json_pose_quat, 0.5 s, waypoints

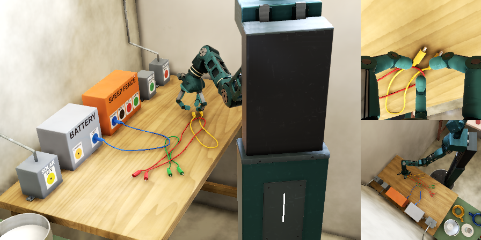R 550 211 35, 0 0 -100, 9 -100 0, 32, tips 0 -24 137, 21 12 136, -21 12 136. Base. Camera -1239 268 983, 87 0 -49, -3 -100 -6
{"arm": {"position": [0.550, 0.211, 0.035], "rotation": [0.001, 0.999, 0.043, -0.002], "gripper": 0.032, "thumb": [0.000, -0.024, 0.137], "index": [0.021, 0.012, 0.136], "middle": [-0.021, 0.012, 0.136]}, "base": [0.000, 0.000, 0.000]}

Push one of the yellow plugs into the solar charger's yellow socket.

{"arm": {"position": [0.550, 0.211, 0.000], "rotation": [0.001, 0.999, 0.034, 0.000], "middle": [-0.020, 0.012, 0.136]}}
